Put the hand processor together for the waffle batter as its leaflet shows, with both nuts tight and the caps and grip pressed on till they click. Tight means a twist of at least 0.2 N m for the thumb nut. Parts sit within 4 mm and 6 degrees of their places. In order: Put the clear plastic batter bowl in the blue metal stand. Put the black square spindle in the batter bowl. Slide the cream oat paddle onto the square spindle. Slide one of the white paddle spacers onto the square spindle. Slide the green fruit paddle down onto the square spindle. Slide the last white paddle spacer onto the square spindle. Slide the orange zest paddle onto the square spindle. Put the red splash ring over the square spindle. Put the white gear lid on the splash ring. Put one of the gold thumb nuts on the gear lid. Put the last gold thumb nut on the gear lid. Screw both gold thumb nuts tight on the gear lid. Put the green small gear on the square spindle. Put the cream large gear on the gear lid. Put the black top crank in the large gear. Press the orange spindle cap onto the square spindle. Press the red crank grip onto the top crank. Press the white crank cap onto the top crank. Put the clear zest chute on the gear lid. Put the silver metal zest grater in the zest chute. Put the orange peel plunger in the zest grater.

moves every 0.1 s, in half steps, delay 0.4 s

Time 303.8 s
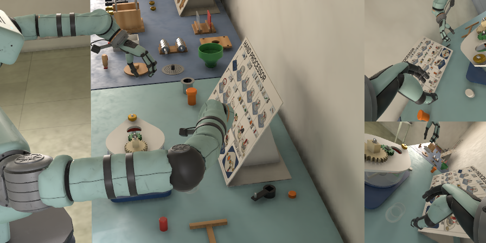C533 R506739577488599501501499600054t512506605i520572606m506573606e493681484 L464720658524597490411526538038t513486604i520436605m505435605e362679656

Re508518498 L498494496e504520505
Re510518500 Le504522505
Re510520500 Le506526506
R498494499e510524500 Le506528506
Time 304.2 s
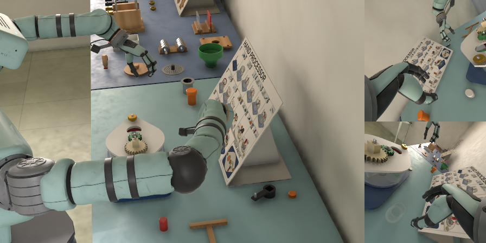C533 R506739577488599501501499600054t512506605i520572606m506573606e494683484 L464720658524597490411526537038t513486604i520436605m505435605e362682657

Re510522500 Le506524506
R497496498e512526501 Le507530507
Re512530501 Le509536508
Re511526502 Le510532507
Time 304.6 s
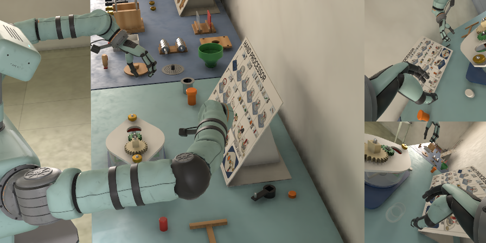C533 R506738577488599501501499600054t512506605i520572606m506573606e496687482 L463720658524597490411526537038t513486604i520436605m505435605e362687658

Re511526502 Le510532507
R497498498e512532503 Le512536508
R498498499e512530503 L498496499e513536506
Re511530505 Le514536507
